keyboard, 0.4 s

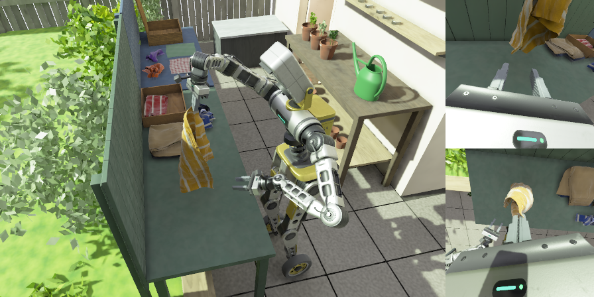R -138 759 1118, -19 98 -6, -49 -4 87, 2. L 34 1119 1009, -91 31 27, 28 0 96, 45. Base. Camera 2112, -2 66 75, 100 3 0

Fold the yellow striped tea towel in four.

R> d1 f1 e9 x2
